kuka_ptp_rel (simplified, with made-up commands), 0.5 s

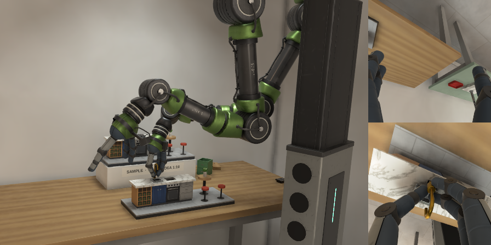R joints -46 19 71 30 -66 118, 433 205 134, 8 -2 -100, 17 -99 4, 1, tips 0 -10 145, 12 11 147, -12 5 145. L joints 66 -17 131 -6 -69 -137, 263 541 273, 40 7 -91, -17 98 0, 126, tips 0 75 145, 12 -74 147, -12 -74 147. Torso joints 837. Base. Camera -629 1223 580, 66 -73 -17, -73 -68 4

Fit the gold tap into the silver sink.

R: PTP_REL {A1 0.02, A2 0.02, A3 0.33, A4 -0.06, A5 -0.31, A6 0.18}
R: GRIP(0.0)
L: PTP_REL {A1 -0.05, A2 0.03, A3 -0.01, A4 -0.05, A5 -0.02, A6 0.05}
